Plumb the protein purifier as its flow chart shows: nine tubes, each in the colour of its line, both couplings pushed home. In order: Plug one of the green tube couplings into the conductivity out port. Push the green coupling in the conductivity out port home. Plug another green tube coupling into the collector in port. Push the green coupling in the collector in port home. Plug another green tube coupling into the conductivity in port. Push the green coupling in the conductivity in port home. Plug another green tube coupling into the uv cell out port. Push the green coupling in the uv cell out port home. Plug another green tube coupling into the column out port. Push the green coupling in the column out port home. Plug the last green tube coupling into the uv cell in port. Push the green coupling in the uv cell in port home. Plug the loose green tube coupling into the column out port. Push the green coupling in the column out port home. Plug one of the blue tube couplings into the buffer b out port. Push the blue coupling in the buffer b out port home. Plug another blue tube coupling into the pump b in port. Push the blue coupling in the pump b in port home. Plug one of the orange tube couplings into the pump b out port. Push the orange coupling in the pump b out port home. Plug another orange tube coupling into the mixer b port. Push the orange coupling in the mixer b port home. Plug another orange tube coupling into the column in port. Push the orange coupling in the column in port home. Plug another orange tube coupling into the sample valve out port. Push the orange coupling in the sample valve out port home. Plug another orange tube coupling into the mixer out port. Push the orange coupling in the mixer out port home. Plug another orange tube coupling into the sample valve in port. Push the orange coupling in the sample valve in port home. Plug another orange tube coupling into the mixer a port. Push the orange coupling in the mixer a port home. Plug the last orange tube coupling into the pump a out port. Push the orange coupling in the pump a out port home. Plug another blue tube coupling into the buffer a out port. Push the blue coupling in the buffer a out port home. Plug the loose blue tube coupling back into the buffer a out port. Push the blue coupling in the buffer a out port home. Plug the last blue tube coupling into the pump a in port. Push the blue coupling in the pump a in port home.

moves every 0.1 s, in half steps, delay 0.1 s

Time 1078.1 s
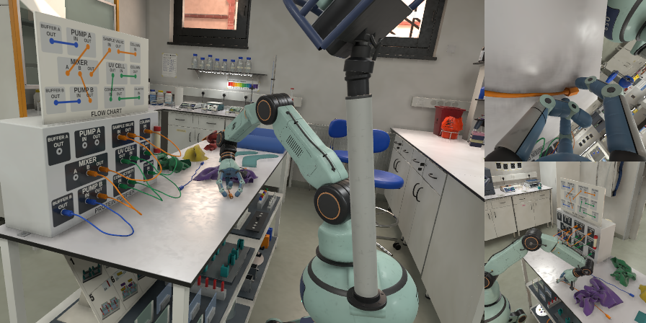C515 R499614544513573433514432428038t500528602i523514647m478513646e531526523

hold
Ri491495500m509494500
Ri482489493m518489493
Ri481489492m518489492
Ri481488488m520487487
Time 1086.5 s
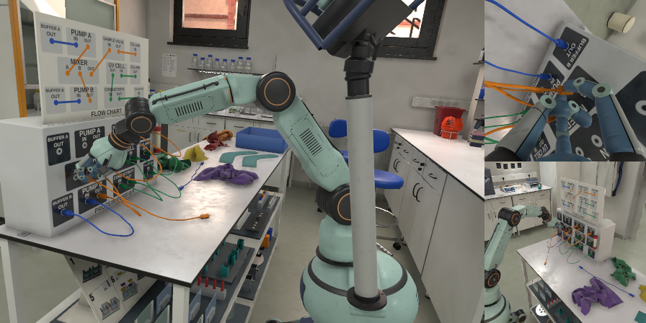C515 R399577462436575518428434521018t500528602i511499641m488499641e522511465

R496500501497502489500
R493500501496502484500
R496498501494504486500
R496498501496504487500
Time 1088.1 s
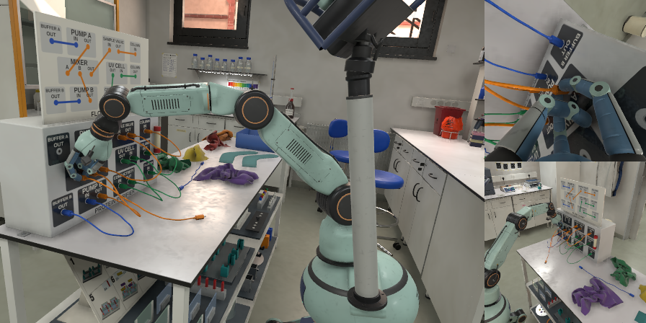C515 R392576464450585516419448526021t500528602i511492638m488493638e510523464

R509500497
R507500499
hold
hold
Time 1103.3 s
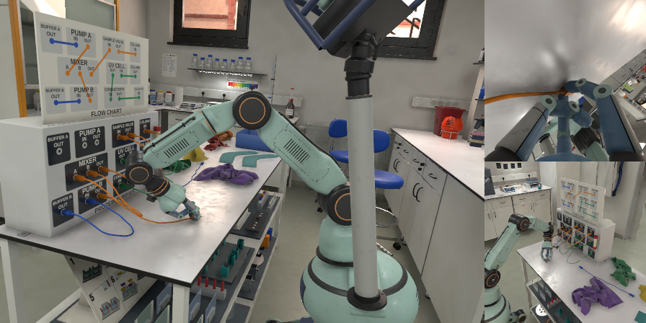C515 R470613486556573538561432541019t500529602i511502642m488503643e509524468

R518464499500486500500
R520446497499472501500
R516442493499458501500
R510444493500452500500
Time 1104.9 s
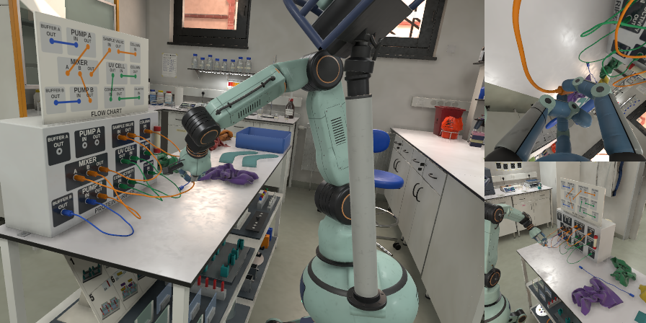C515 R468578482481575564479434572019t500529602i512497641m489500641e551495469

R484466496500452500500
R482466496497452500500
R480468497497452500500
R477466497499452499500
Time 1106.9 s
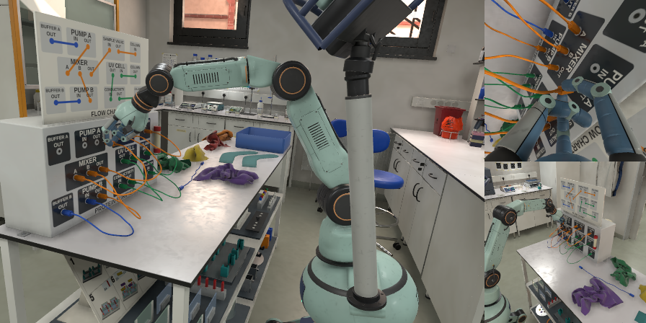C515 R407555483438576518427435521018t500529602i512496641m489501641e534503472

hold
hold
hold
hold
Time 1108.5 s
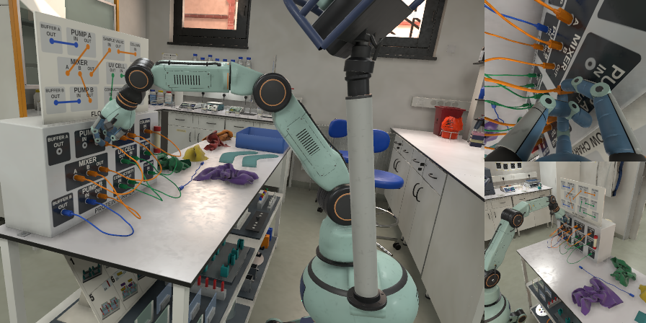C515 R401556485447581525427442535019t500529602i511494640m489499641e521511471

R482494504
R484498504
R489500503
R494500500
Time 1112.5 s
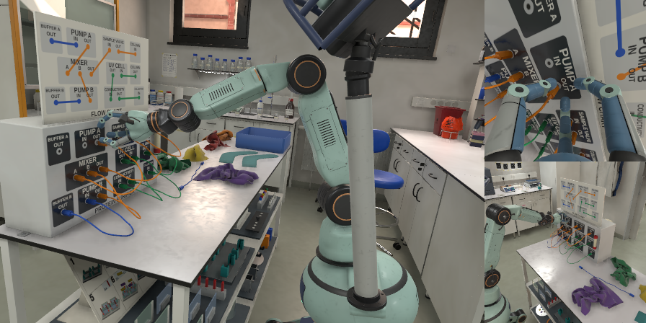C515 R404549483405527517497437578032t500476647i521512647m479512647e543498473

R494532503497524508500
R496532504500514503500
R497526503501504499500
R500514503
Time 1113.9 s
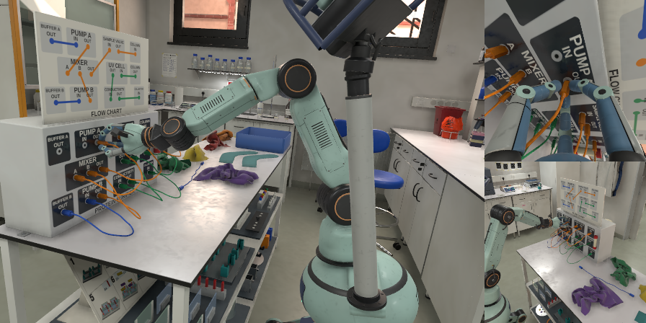C515 R403557484408523531511439578014t500485647i513507647m487508647e536501471

Rt500505500i495497500
R497500500t500507496i490494494m512493494
Rt500520487i475485480m529483480
Rt500526481i468481470m535479470
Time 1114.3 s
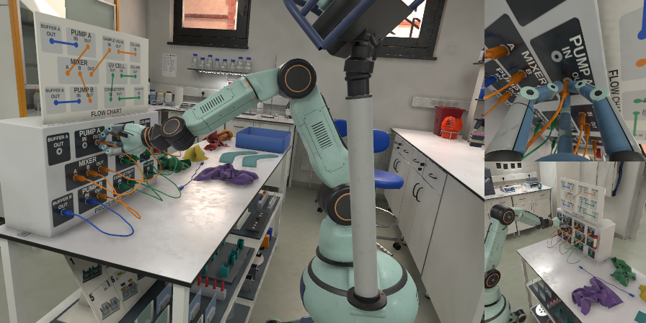C515 R402556484408523531511439578009t500488647i510506647m488507647e536501471

R497502500i469482472m533481472
R497502500t500525483
R493502501t500526482i468482470m534480470
R489504503t500529479i464480465m538478464
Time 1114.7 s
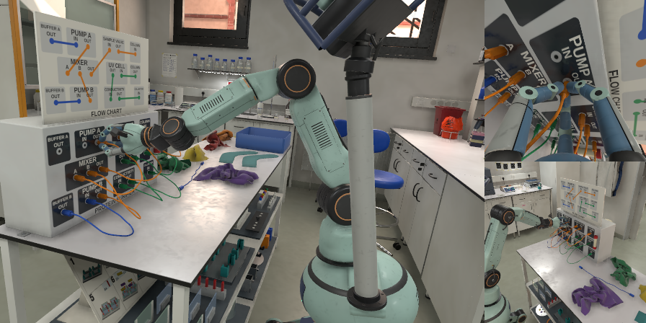C515 R402556484408523531511439578007t500489646i509505646m489507646e536501471

R484504504t500532475i462478459m540476458
R480504506t500533473i461477457m542476455
R477504506t500533474m542476456
R476506507
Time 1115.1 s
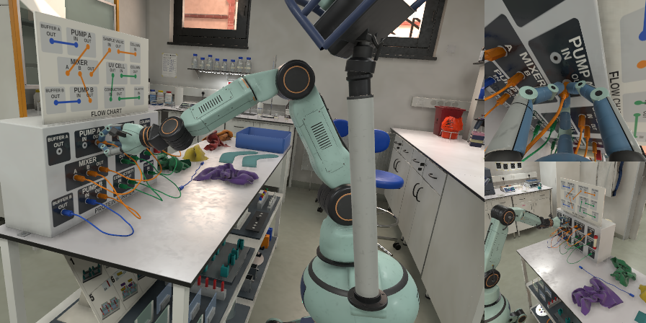C515 R401556484408523531511439578006t500489645i508506645m489506646e535502471

hold
hold
hold
R491504503
R497504500
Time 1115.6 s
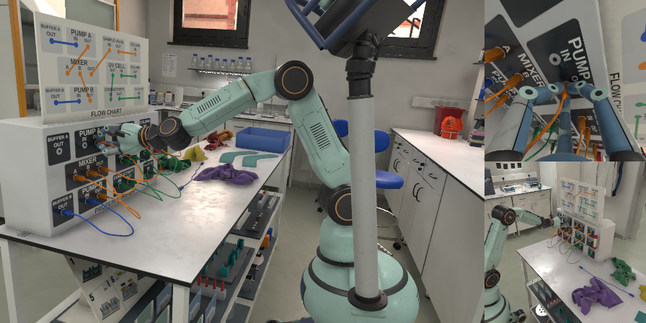C515 R400556484408522531511439578006t500489645i508506645m489506646e534503471

R500504500
R503502500
R503502500
hold
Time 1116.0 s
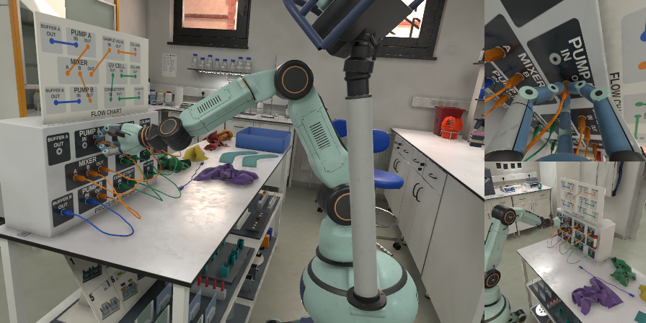C515 R400556484408522531511439578006t500489645i508506645m489506646e535502471

hold
Rt500518489i477486482m525485482
Rt500499500i499500500m501500500
Rt500498500i501501500m498501500
R501502499t500496500i503502500m497502500
Rt500490500i509505499m492504499
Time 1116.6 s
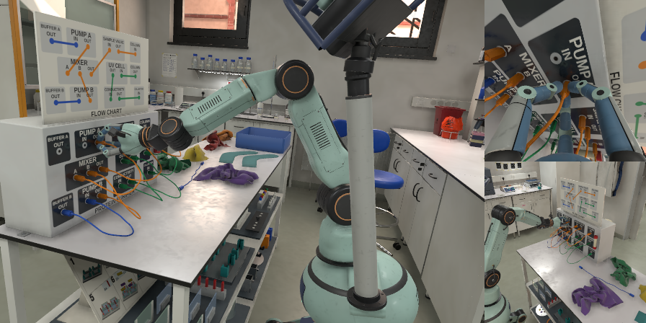C515 R401557484408523531511439578012t500487646i511507646m487508647e535502471

Rt500490501i511505500m491505500
Rm494503500
Ri504502501
R511486497
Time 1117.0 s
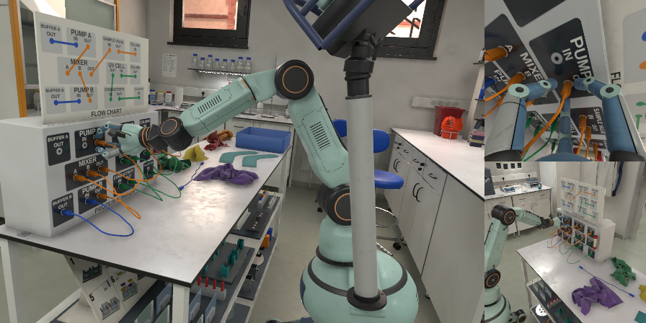C515 R401557484408523531511439578032t500477646i521512646m479512646e535502471

R528460492500498503500i499500500
R559450483506488497500
R598458474514476486500
R623478479521470473500
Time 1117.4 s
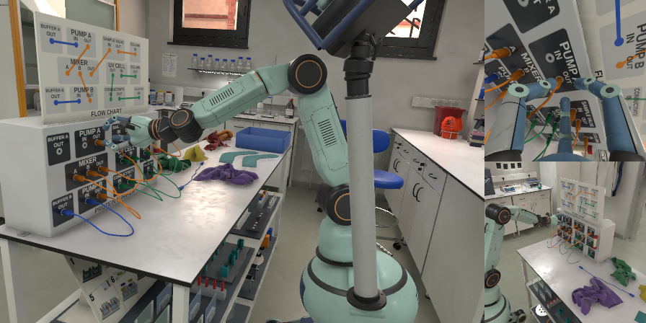C515 R410549482406523526505436577032t500476646i521513646m479512646e543498471

R633500495528466466500
R622522520533466462500
R610538549536466459500
R596548571536468456500
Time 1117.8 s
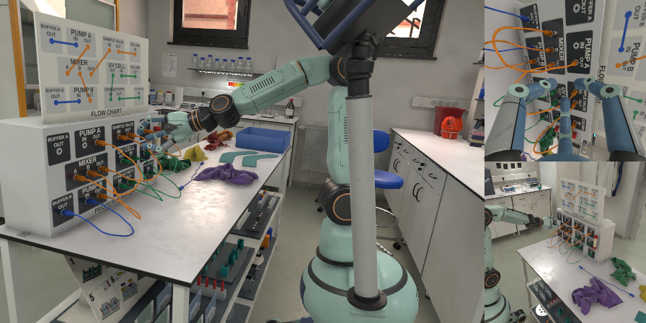C515 R437551482410542511472424558032t500476646i521513646m479512646e570491473

R582556585533468456500
R573560594529466458500
R567560597523464458500
R563560598519460459500
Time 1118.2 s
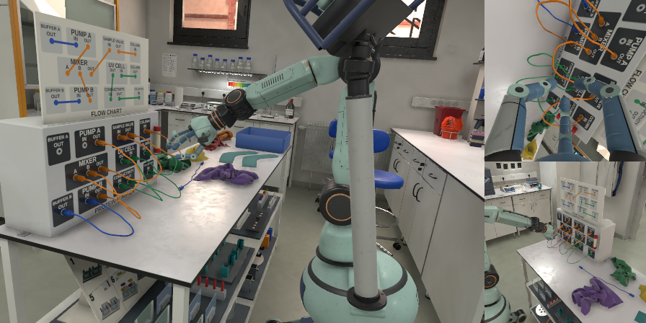C515 R456564501426567501435428525032t500476646i521513646m479512646e576490467

R560560598512456460500
R557562598503452466500
R553564596495450472500
R550568596485448479500
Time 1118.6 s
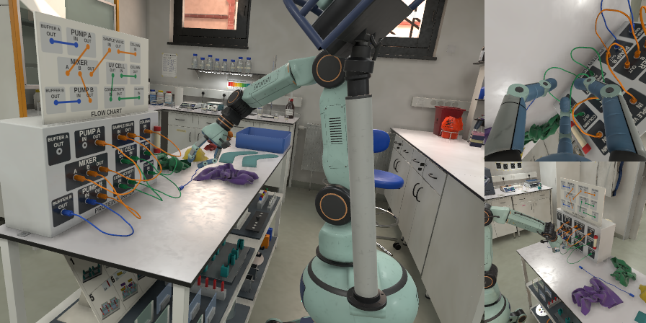C515 R468575519445582485417444499032t500476646i521513646m479512646e564492472

R548572591479448487500
R541576584475450494500
R531576574475452500500
R510572564477456506500
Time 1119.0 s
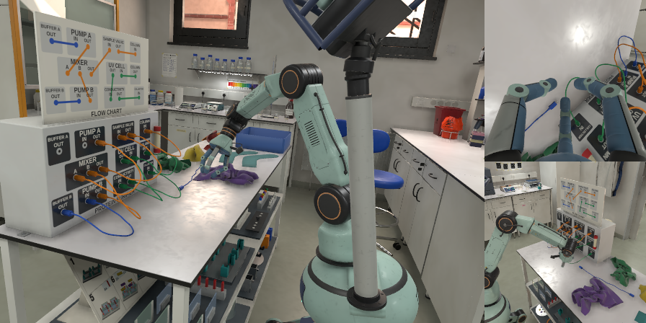C515 R478591537463581454418449475032t500476646i521513646m479512646e546502497

R483562551482458513500
R462550538489458517500
R448536529494460520500
R442524524498462521500
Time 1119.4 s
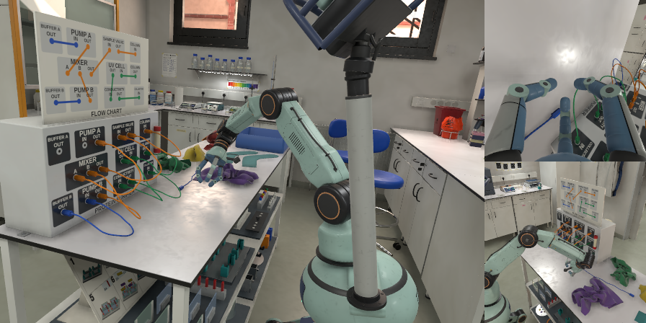C515 R473603547475572435435438457032t500476646i521513646m479512646e534521519

R440516519503464523500
R442512518506468523500
R443508517507470521500
R448506515508472523500
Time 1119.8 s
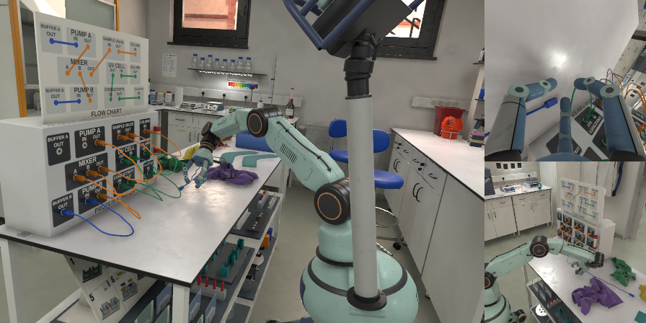C515 R461606551482570431459431441032t500476646i521513646m479512646e525538528

R453504512508478520500
R462502510508484517500
R472502508507490513500
R482500504506494509500
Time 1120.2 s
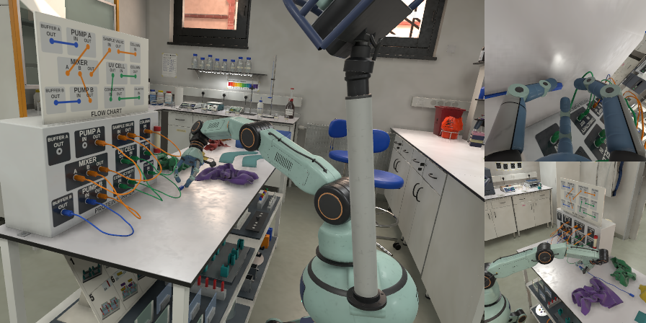C515 R452606553484572433479431431032t500476646i521513646m479512646e519552531

R493500501
hold
hold
hold
Rt500509500i502501500m498501500
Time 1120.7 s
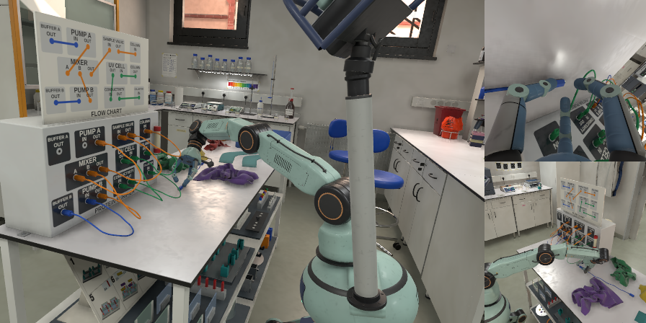C515 R450606554483573434482432429032t500476646i521513646m479512646e519554531

Rt500525492
Rt500532481
Rt500533471
Rt500526472
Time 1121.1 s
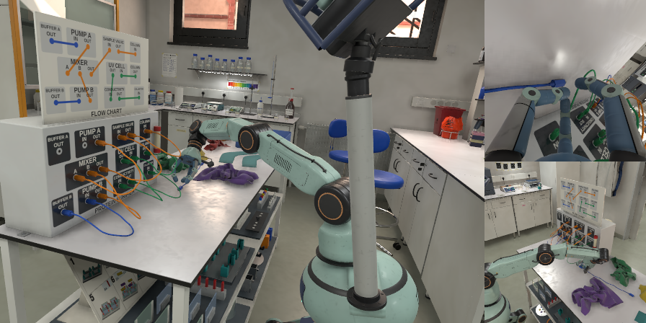C515 R450606554483573434482432429022t500505633i522514646m477513646e519554531

Rt500518478
Rt500510487
Rt500503491
hold
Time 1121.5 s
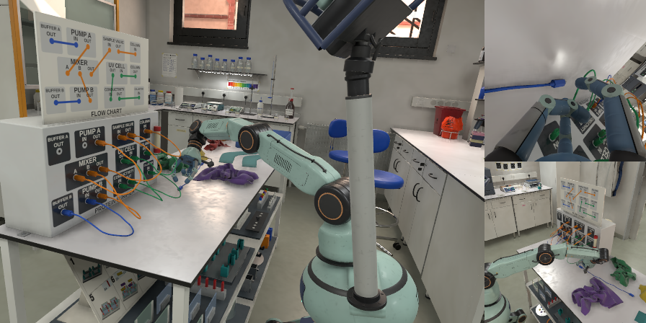C515 R450606554483573434481432429038t500528604i523514646m477513646e519554531

Rt500500495
hold
Rt500499498
R499502501
R496508504500502500500
R494516508500504500500
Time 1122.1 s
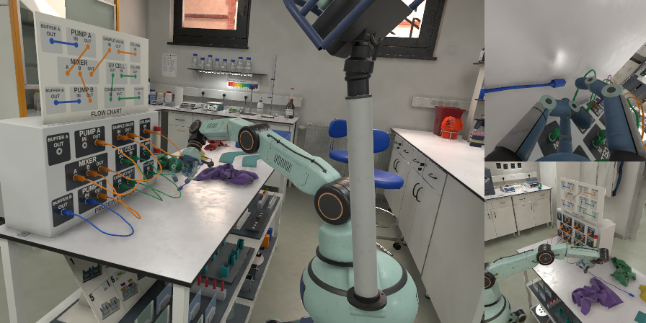C515 R450607554483573434481432429037t500528600i523514646m477513646e519555531

R496524510501504501500
R496530507503504500500t500501501
R497524503
R499518501t500501502
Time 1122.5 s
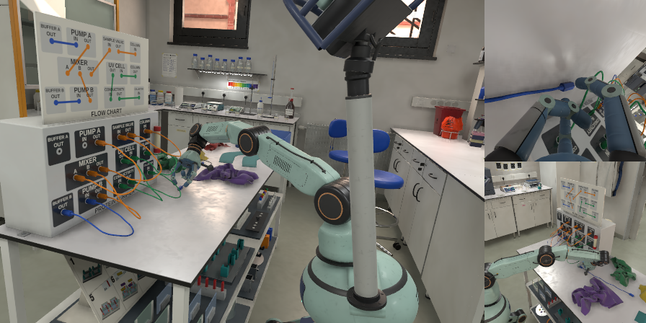C515 R449611556481573435480432429037t500528601i523514646m477513646e518557532

R500510500
hold
R500500500
hold
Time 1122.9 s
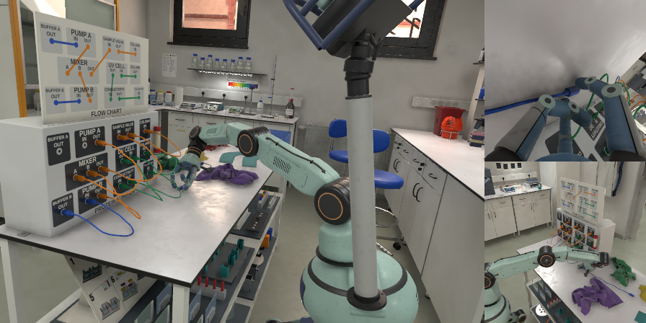C515 R449614556481574435479432429038t500529602i523514646m477513646e518558532

Ri492495500m509495500
Ri482489494m518490494
Ri482489493m519488491
Ri481488489m516489490
Ri480487486
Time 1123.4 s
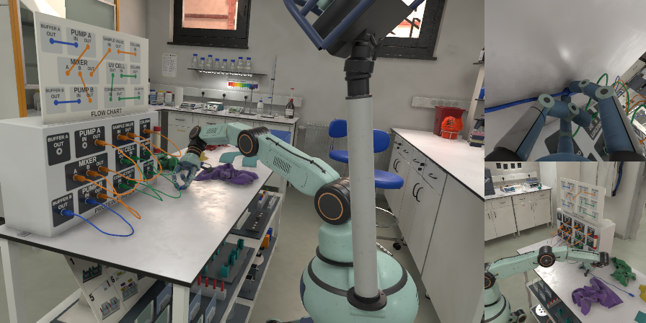C515 R449613556481574435479432429023t500529603i513508645m487508644e518558532

Ri480488486
Ri480490485
Ri480491485
Ri480492486
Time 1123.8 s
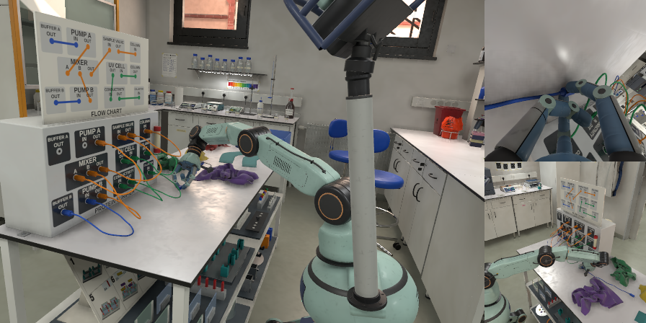C515 R449613555481574435480432429020t500529603i511504643m487504643e518557532

hold
hold
R500478500500504500500
R501446499497508500500
R501410499494516503500
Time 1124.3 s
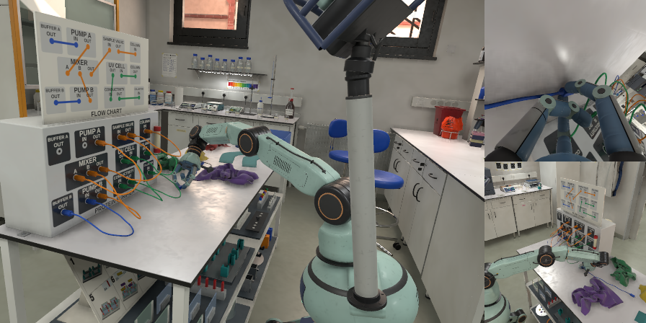C515 R449612556480573435479432430019t500529603i509501641m486502643e519556532

R501390499489524506500
R500384500483532508500
R501386501477538511500
R500386500474540514500
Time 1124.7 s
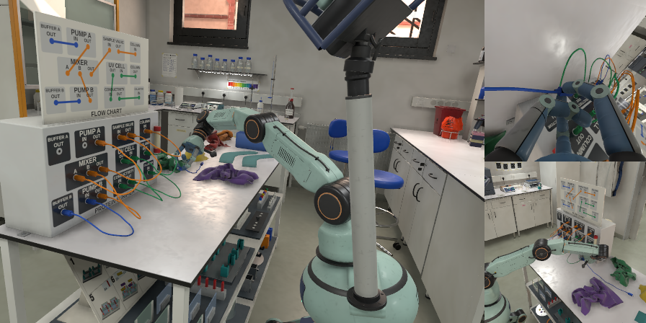C515 R449590555466567434470426440018t500529603i508499641m485501643e524542529

R499388496477538517500
R496384490482536515500
R496384484484530513500
R497386475490518510500
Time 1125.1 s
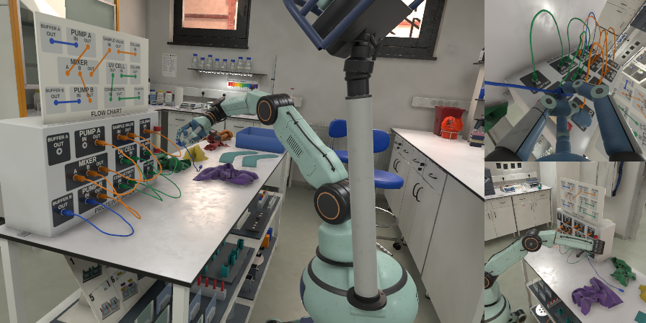C515 R448564554441551438465414462018t500529603i508499641m485501643e533524522

R502390465494508506500
R522410448
R544438437
R564468437
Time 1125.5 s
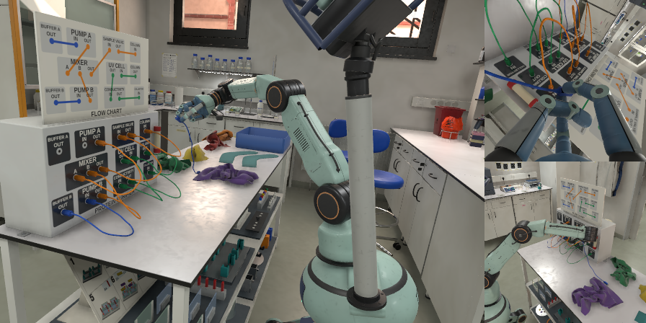C515 R449542546434546441466411470019t500529602i508499641m485501643e539512512

R572492442500498500500
R581510445500496500500
R589520445501494499500
R594526441501492499500
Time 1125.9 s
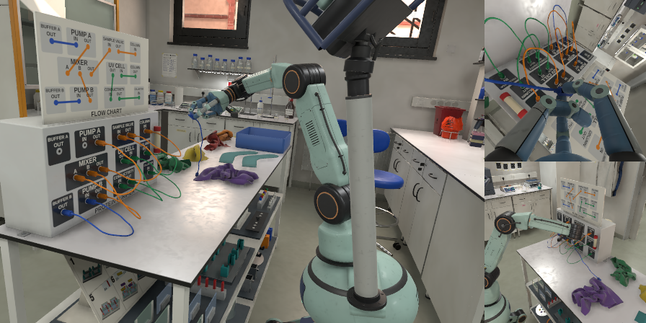C515 R464538533433545440467411470018t500529603i508499641m485501643e550500497

R594528433500490497500
R574528418501488496500
R553526400501484496500
R520522390503480497500
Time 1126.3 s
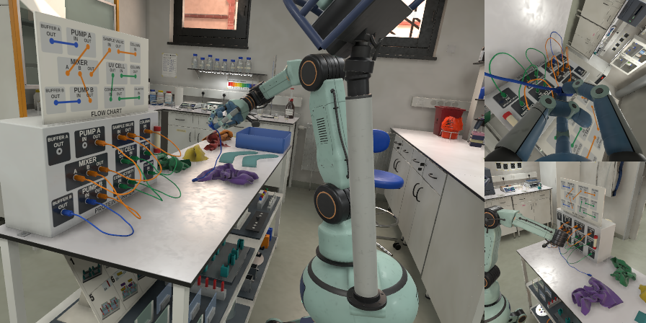C515 R484545515438546437468411467019t500529602i508499641m485501643e560493478

R496518385503478497500
R481514392503478497500
R476510405500478497500
R478506426501482499500
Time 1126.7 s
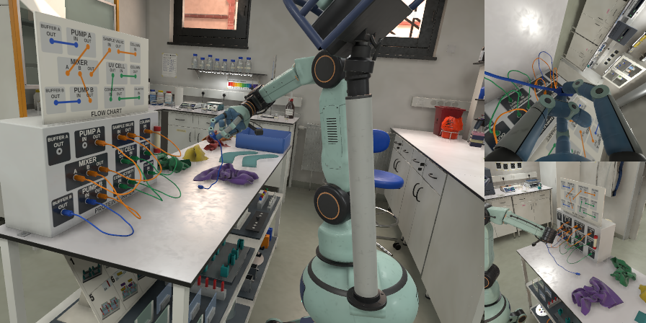C515 R484548494446547430472412462018t500529603i508499641m485501643e565491471

R482504450501486499500
R490502473
R494502491500496500500
R499500499
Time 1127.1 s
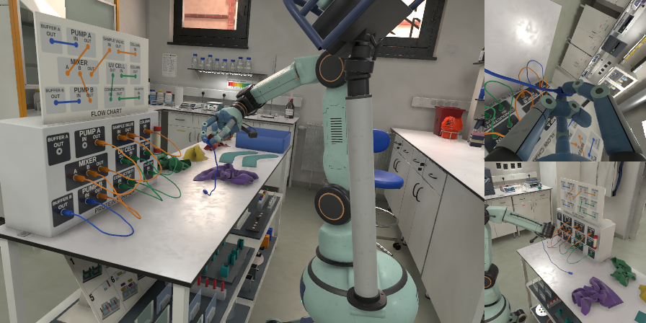C515 R481549482454548425475412459018t500529603i508499641m485501643e566491470

hold
hold
B500502500
B500506500
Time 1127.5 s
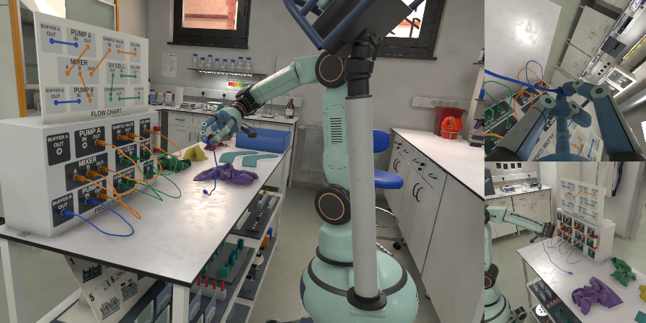C515 R481549482455548425475412459019t500529602i508499641m485501643e566491470

B499511500
B499516500
B499520501
B500523501
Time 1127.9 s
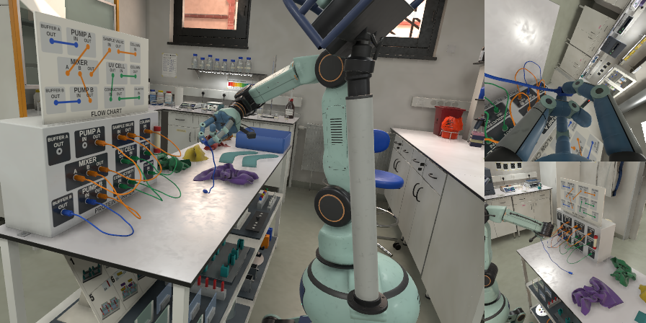C515 R480549478455548425475412459018t500529603i508499641m485501643e565491466

B500527500
B499530500
B499532501
B499534501
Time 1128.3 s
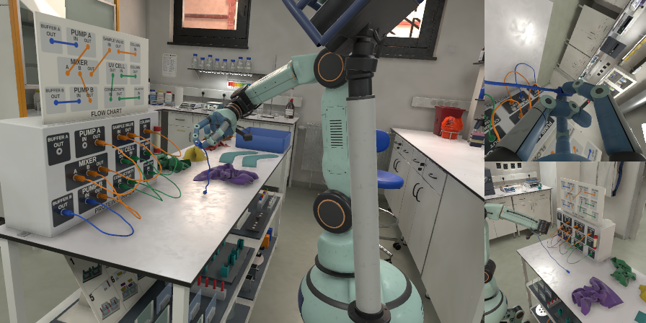C515 R476549465455548425475412459019t500529602i508499641m485501643e561491452

B499536501
B499537501
B499538501
B499538500
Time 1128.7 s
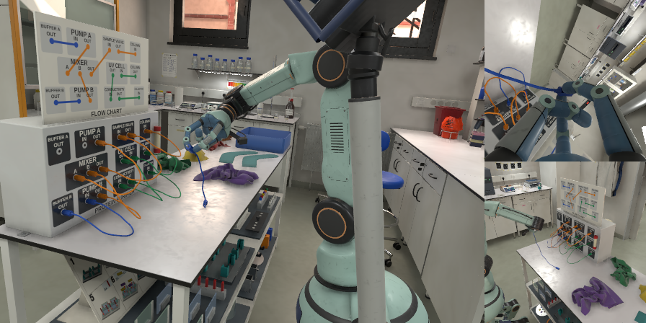C515 R472549452455548425475412458018t500529603i508499641m485501643e557491440

B499538500
B499537501
B499535501
B499532500
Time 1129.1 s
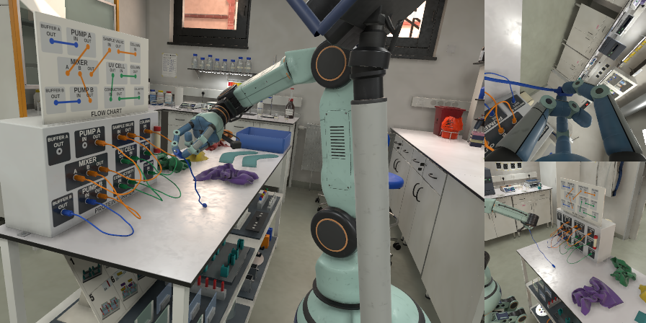C515 R467549434455548425475412458018t500529603i508499641m485501643e552491421

B499529500
B499526501
B499523501
B499519500
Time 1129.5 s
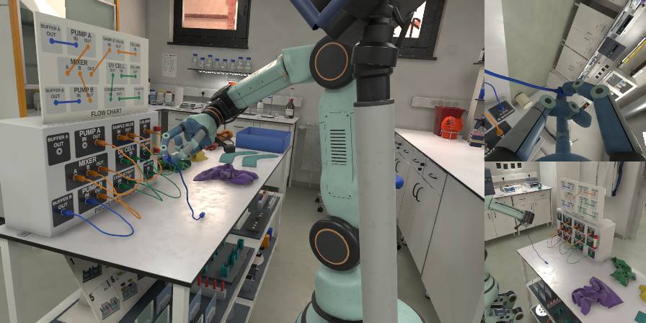C515 R464549423455548425476412458019t500529602i508499641m485501643e550491412

B499515500
B500510500
B500506500
hold
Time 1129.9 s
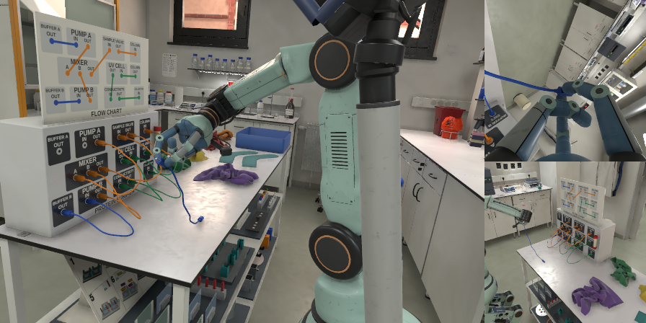C515 R463549416455548425476412458018t500529603i508499641m485501643e548491405

R501500501
hold
hold
hold
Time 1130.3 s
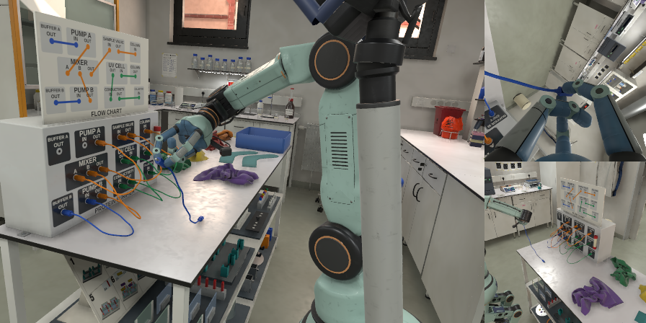C515 R463549416455548425476412458019t500529602i508499641m485501643e548491405

R492498474499490501500
R482496445497480503500
R468496416494470503500
R457494399496462501500
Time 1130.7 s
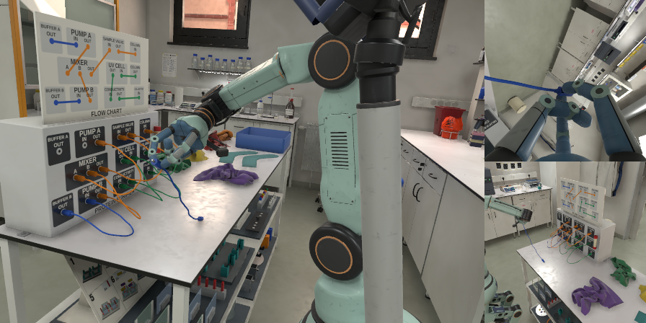C515 R461549411461547421479412458018t500529603i508499641m485501643e547491406

R444492395504464493500
R435490403511472483500
R425492425519486479500
R415494449526500480500
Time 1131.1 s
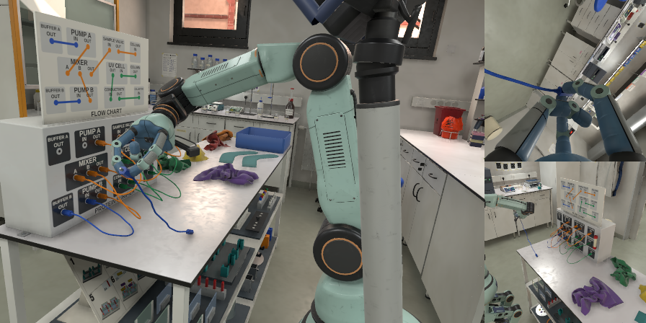C515 R450547389484551415485414451018t500529603i508499641m485501643e538494411

R412496480528514480500
R415496508528526480500
R425498529527536482500
R436500538526542486500
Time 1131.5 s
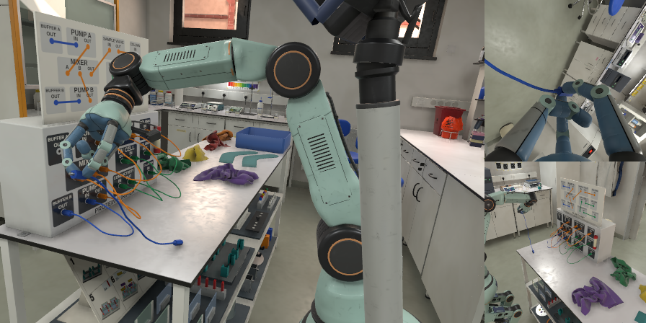C515 R433547384488569428469429437018t500529602i508499641m485501643e525499412

R446502545523544486500
R454502548520544489500
R457504551518544490500
R463502551517546489500
